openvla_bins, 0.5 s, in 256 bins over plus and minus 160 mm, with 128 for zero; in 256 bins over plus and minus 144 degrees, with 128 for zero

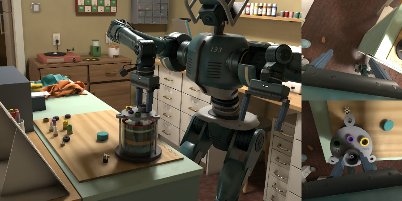R -24 22 1341, -3 96 28, -64 -23 74, 45. L 327 64 1110, -27 96 2, -69 -21 69, 110. Base. Camera 575, 2 -96 -27

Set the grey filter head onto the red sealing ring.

128 141 132 128 128 128 77 128 128 128 128 128 128 255 128 128 128
